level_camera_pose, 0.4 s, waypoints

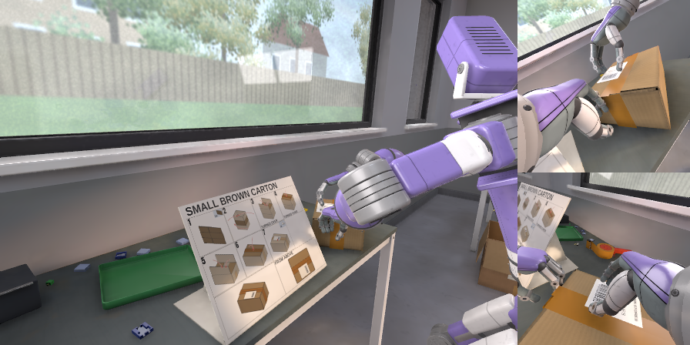R 275 345 1023, -21 92 -33, -96 -13 26, 48, tips 20 14 125, 21 76 125, 4 77 125, -13 77 122. L 260 403 897, 1 94 33, 37 31 -88, 27, tips 15 -26 125, 22 -69 126, 4 -67 125, -13 -68 121. Base. Camera 477, 0 22 98, 100 -2 0
R569586506479592467404487526048t500500500i500500500m500500500r500500500 L565601474501594533537531412027t500500500i500500500m500500500r500500500 B500500500

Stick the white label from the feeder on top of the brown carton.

R578588520479592467404487526045t494504499 Li499501499
